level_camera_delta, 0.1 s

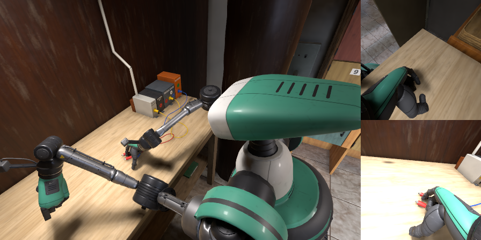R -282 663 574, -37 90 -23, -52 0 86, 54, tips 15 0 124, 15 94 125, 7 43 74, -10 40 66, -22 39 60. L -481 555 310, -58 79 17, -41 -47 78, 15, tips 17 -26 107, 17 -68 108, 6 -43 74, -10 -40 66, -21 -39 60. Base. Camera 678, -4 61 79, 100 6 0

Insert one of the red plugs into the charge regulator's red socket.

R493502513500500500501t501500500m500500500r500500500l500500500 L500500500500500500501t500500500m500500500r500500499l500500500 B500500500
